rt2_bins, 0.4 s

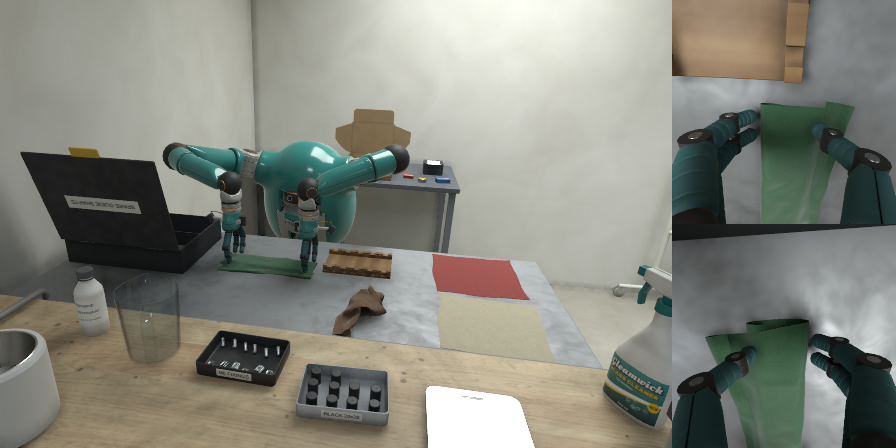R 525 -124 23, 0 0 -100, -100 -1 0, 59, tips 0 -39 146, 12 38 146, -12 38 147. L 528 122 23, 1 0 -100, 100 1 1, 59, tips 0 39 145, 12 -37 147, -12 -38 146. Base. Camera 1723 395 621, -92 -15 -36, -17 99 3

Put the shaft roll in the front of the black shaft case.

0 128 128 123 128 128 128 135 128 128 128 128 128 128 128 128 128 128 128 123 128 128 128 134 128 128 128 128 128 128 128 128 128 128 128 128
